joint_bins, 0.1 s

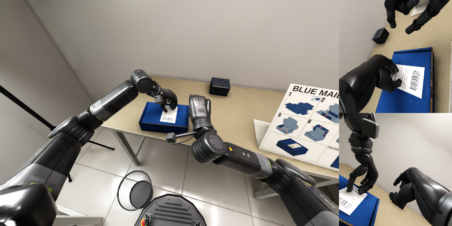R joints 51 27 -65 132 -27 -85 64, 495 -39 976, 78 8 -62, 61 7 79, 13, tips 15 27 124, 16 66 125, 6 44 74, -10 40 66, -21 39 60. L joints 68 30 -54 95 67 -73 -1, 544 62 887, 1 -2 -100, -60 80 -2, 22, tips 16 -29 124, 21 -65 125, 4 -66 125, -12 -68 122, -28 -70 110. Torso joints 227. Base. Head 6 41. Camera 127 10 1313, 67 8 -74, 11 -99 -1

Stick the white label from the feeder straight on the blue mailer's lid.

132 140 139 126 150 142 126 34 128 128 128 128 128 128 128 128 128 128 128 128 128 128 128 129 128 128 129 129 127 129 66 128 128 128 128 128 128 128 128 128 128 128 128 128 128 128 128 128 128 128 128 128
